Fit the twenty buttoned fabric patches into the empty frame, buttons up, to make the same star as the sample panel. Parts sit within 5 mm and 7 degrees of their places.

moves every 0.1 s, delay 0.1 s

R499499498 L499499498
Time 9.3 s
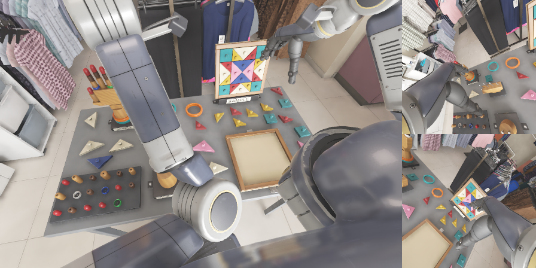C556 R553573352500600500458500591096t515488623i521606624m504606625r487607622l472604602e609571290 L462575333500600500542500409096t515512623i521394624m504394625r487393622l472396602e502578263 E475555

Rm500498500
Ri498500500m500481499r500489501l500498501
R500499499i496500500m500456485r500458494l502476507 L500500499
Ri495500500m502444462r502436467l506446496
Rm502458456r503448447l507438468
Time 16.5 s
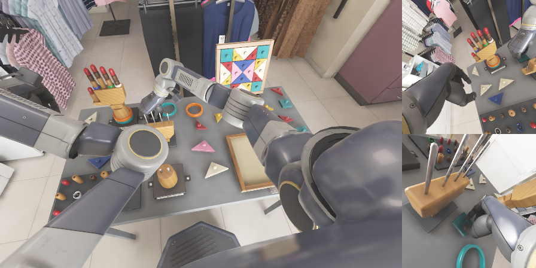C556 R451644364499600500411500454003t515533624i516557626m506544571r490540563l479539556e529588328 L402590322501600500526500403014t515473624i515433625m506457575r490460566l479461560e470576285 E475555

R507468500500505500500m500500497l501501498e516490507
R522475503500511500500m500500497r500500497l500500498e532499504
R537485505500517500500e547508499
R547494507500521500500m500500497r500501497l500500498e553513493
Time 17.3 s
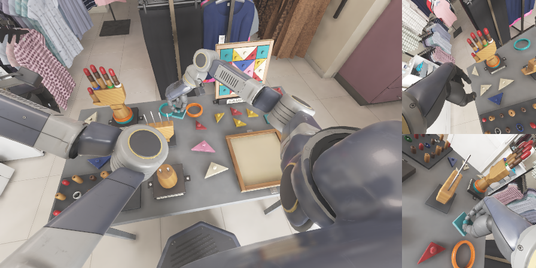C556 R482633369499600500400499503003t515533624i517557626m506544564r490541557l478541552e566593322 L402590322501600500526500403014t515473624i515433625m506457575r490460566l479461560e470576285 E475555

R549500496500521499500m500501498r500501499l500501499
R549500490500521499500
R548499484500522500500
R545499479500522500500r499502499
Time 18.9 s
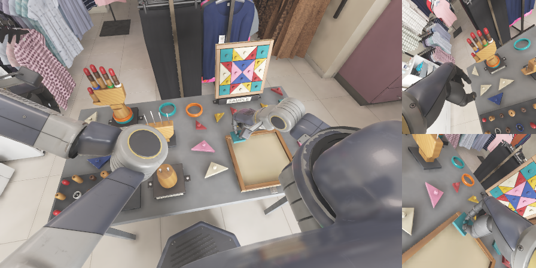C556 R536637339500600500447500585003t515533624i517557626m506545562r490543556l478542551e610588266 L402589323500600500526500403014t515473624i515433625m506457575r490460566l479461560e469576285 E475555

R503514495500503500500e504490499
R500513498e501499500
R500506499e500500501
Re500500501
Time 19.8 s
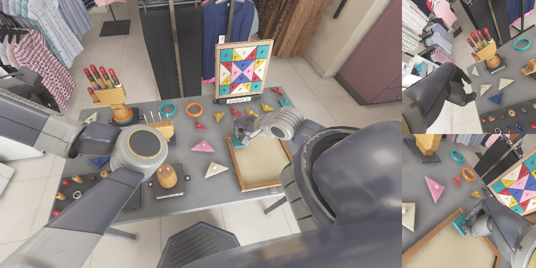C556 R537642339500600500450500587003t515533624i517557626m506545562r490543556l478542551e611585266 L402590323500600500526500403014t515473624i515433625m506457575r490460566l479461560e469576285 E475555

R499504500e502495505
R500507500e501496504
R499507499e502495505
R498505499e501495507
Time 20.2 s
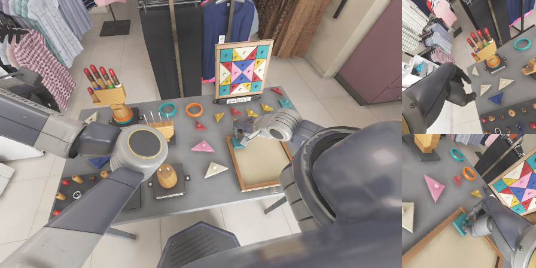C556 R537645339500600500450500587003t515533625i517557626m506545562r490543556l478542551e612583268 L402590323500600500526500403014t515473624i515433625m506457575r490460566l479461560e469576285 E475555

R498503500e501495507
R498501501t502509497i501491497e501493509
R499500500t500503499i500497499e502492507
R499500499t500499500i500501500e502493505
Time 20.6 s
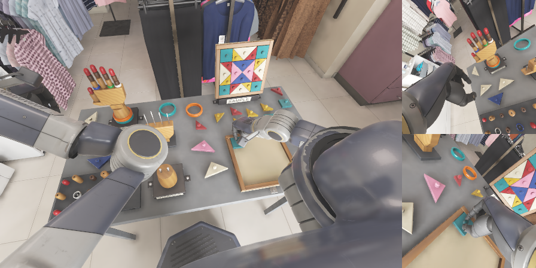C556 R537646339500600500450500587004t516533625i516557626m506545562r490543556l478542551e613580271 L402590323500600500526500403014t515473624i515433625m506457575r490460566l479461560e469576285 E475555

Rt500498500i500502500e501496503
Rt500497500i500503500
Rt500496500i499504500
Rt500495500i499507500m500499505r500498504l500498504
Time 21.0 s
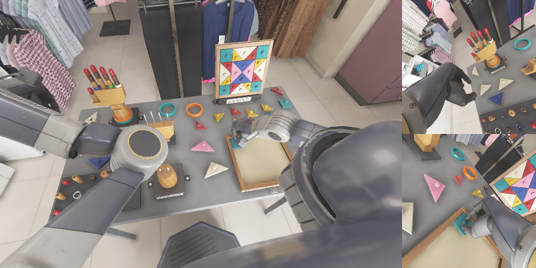C556 R536646339500600500450500587009t515530625i516561626m506545562r490543556l478542551e613579272 L402590323500600500526500403014t515473624i515433625m506457575r490460566l479461560e469576285 E475555

Rt500498500m500499504r500499504l500499503
Rm500499508r500498507l501498506
R500498499t500499500i500502500m500500505r500500504l501500503
R500490499m500501504r500500504l500500503e504485506
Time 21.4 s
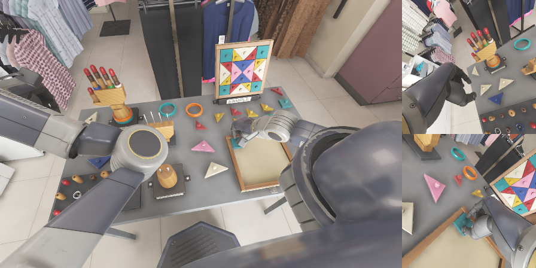C556 R537646339500600500450500587013t515527625i515567626m506544570r490541562l478540556e613579272 L402590323500600500526500403014t515473624i515433625m506457575r490460566l479461560e469576285 E475555

R501480500t500499500m500500502r500500502l500500502e505470512
R504469508500499500500m500500502r500500502e505460514
R508461517500498500500m500500502r500500502e503453514
R513460525500498500500m500500502l501500501
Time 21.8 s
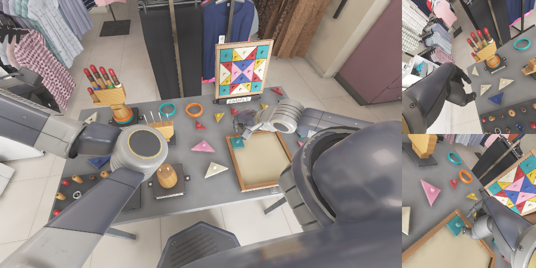C556 R539633343500600500449500586015t515526625i516567626m506544572r490541565l478540558e615562277 L402589323500600500526500403014t515473624i515433625m506457575r490460566l479461560e469576285 E475555

R516462531500498500500r500499501
R516463533500498500500r500499501
R516464533500498500500m500500501
R517464533500498501500
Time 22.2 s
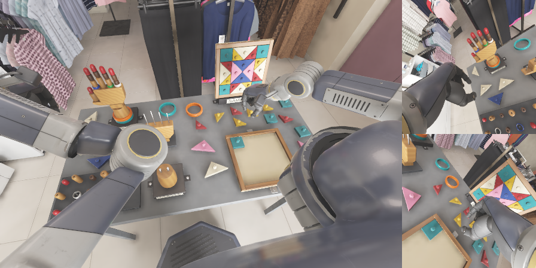C556 R546617358501600500446501584014t515526625i516567626m506544574r490540566l479540559e613548281 L402589323500600500526500403014t515473624i515433625m506457575r490460566l479461560e469575285 E475555

R517465533500497501500
R517466533
R516468531500498500500
R512478524
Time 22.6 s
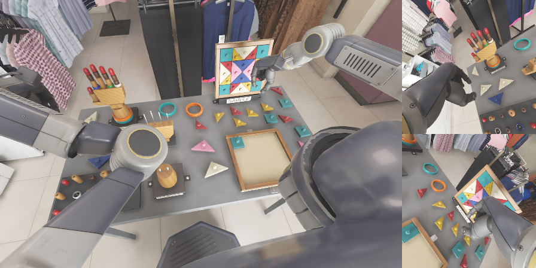C556 R554602373500600499443500582014t515526625i516567626m506544574r490540566l479540559e611548287 L402589323500600500526500403014t515473624i515433625m506457575r490460566l479461560e469575285 E475555

R507489516501499500500
R503495507
hold
hold
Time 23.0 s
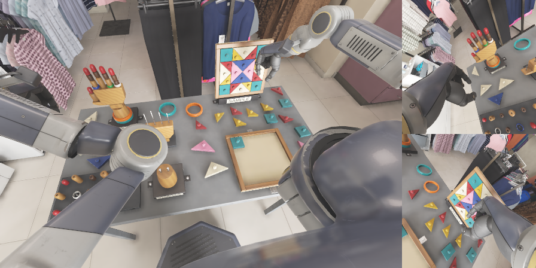C556 R556599378499600500443500582014t515526625i516567626m506544574r490540566l479540559e610549289 L402589322500600500526500403014t515473624i515433625m506457575r490460566l479461560e469575285 E475555

hold
hold
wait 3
B500501497
B500502487
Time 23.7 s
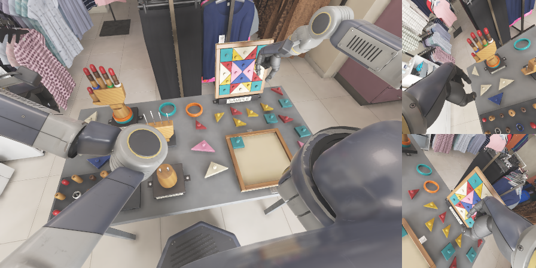C556 R556599378500600500443500582014t515526625i516567626m506544574r490540566l479540559e610549289 L402589322500600500526500403014t515473624i515433625m506457575r490460566l479461560e469575285 E475555

B500505472
B500507458
R500499498 B500509447
B500511439
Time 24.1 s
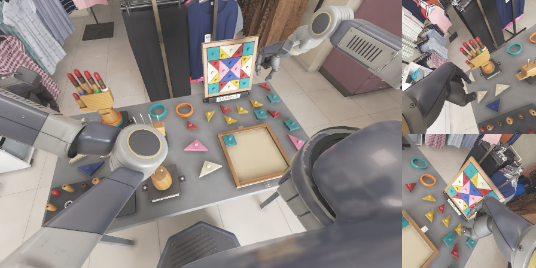C556 R556599378500600500443500582014t515526625i516567626m506544574r490540566l479540559e610549289 L402589322501600500526500403014t515473624i515433625m506457575r490460566l479461560e469575285 E475555

B500512432
B500512429
B501512429
B501512432
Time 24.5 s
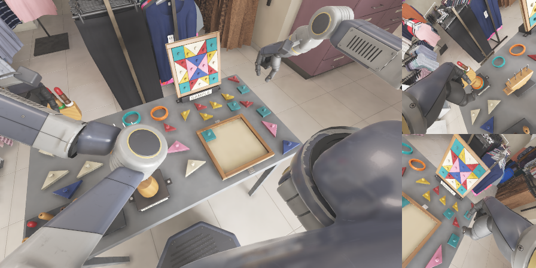C556 R556599378500600500443500582014t515526625i516567626m506544574r490540566l479540559e610549289 L401589322500600500526500403014t515473624i515433625m506457575r490460566l479461560e469575285 E475555

B500511438
B500509447
B500507458
B500505471
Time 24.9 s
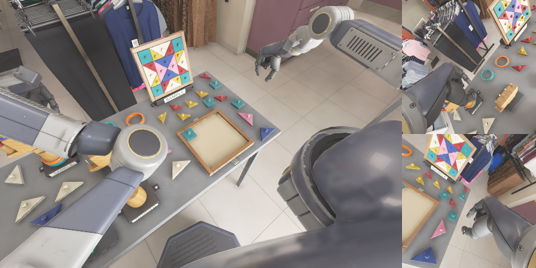C556 R556599378499600500443499582014t515526625i516567626m506544574r490540566l479540559e610549289 L402589323500600500526500403014t515473624i515433625m506457575r490460566l479461560e469575286 E475555

B500503485
hold
hold
hold
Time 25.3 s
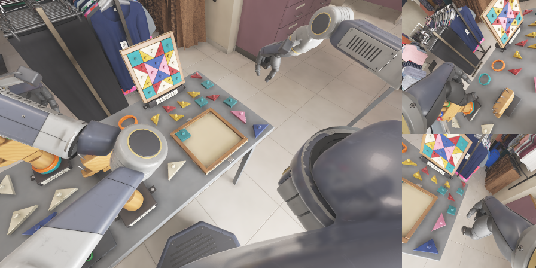C556 R556599378500600500443500582014t515526625i516567626m506544574r490540566l479540559e610549289 L402589323500600500526500403014t515473624i515433625m506457575r490460566l479461560e469575285 E475555

R500499498
hold
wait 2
E503500
E521500
